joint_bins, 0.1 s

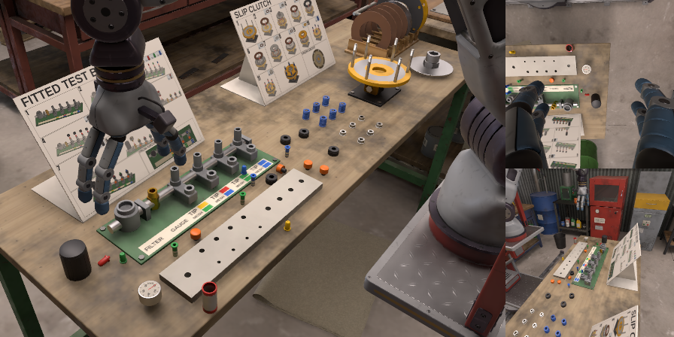R joints -45 26 94 0 59 -45, 632 401 1136, 0 0 -100, 0 100 0, 126, tips 18 -71 147, 18 71 147, -18 71 147, -18 -71 147. Torso joints 504. Base. Camera 162 734 1576, 48 -63 -61, -78 -63 3

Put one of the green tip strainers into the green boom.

130 129 130 128 124 126 220 128 131 128 128 125 128 128 125 128 128 131 128 128 128 128 128
